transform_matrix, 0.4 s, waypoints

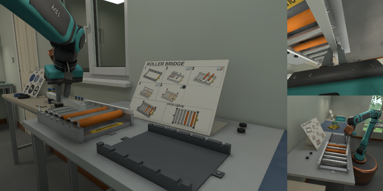R 503 319 135, 22 42 -88, -90 44 -1, 15. Camera 14 -207 248, 91 39 -16, 39 -92 -1
matrix: -0.382 -0.899 0.216 0.503 -0.794 0.439 0.422 0.319 -0.474 -0.010 -0.881 0.135; gripper: 0.015

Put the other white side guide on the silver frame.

matrix: -0.290 -0.943 0.161 0.516 -0.828 0.332 0.452 0.373 -0.480 -0.003 -0.877 0.105; gripper: 0.000
